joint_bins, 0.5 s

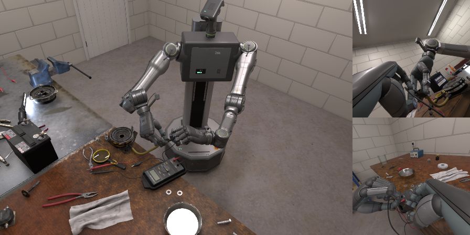R joints 42 42 99 57 -83 55, 747 -317 984, 14 65 -75, 97 -25 -3, 10, tips 15 42 148, 28 70 149, 11 71 150, -12 52 66, -26 50 60. L joints 70 -10 34 103 -57 -88, 766 -288 999, 11 -88 -45, -1 46 -89, 0, tips 21 -45 127, 23 -64 130, 8 -54 75, -12 -51 67, -26 -50 61. Torso joints 602. Camera 1544 -342 1843, -74 7 -66, 6 100 4

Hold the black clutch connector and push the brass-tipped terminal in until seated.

128 128 128 128 128 128 0 128 128 128 128 128 128 128 128 128 128 128 128 128 128 128 129 127 125 129 128 126 0 128 128 130 128 128 128 128 128 128 128 128 128 128 128 127 128
